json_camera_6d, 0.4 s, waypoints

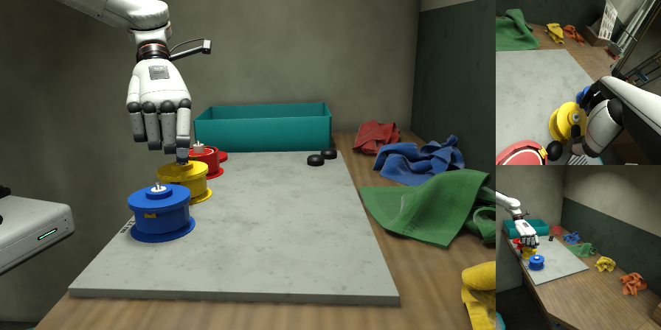R -129 -8 737, 6 95 31, 26 28 -92, 28, tips 23 32 154, 23 101 156, 9 62 105, -14 57 94, -30 56 84. Base. Camera 1095, -5 -95 -30
{"arm": {"position": [-0.129, -0.008, 0.737], "rotation": [0.963, -0.137, 0.234, 0.264, 0.280, -0.923], "gripper": 0.028, "thumb": [0.023, 0.032, 0.154], "index": [0.023, 0.101, 0.156], "middle": [0.009, 0.062, 0.105], "ring": [-0.014, 0.057, 0.094], "little": [-0.030, 0.056, 0.084]}, "base": [0.000, 0.000, 0.000]}

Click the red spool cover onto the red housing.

{"arm": {"position": [-0.123, -0.048, 0.794], "rotation": [0.764, -0.240, 0.600, 0.643, 0.198, -0.740], "gripper": 0.028, "thumb": [0.023, 0.032, 0.154], "index": [0.023, 0.101, 0.156], "middle": [0.009, 0.062, 0.105], "ring": [-0.014, 0.057, 0.093], "little": [-0.030, 0.056, 0.084]}, "base": [0.000, 0.000, 0.000]}
